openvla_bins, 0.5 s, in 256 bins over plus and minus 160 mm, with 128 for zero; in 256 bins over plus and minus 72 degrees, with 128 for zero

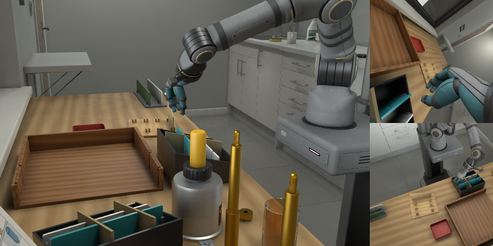R -16 -37 1020, 12 88 46, -57 -32 76, 17, tips 13 25 104, 18 54 106, 4 54 105. Base. Camera 401, 1 -96 -29

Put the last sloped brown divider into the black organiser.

103 103 209 126 81 111 56 128 128 128 128 128 128 128 128 128 128 128 128
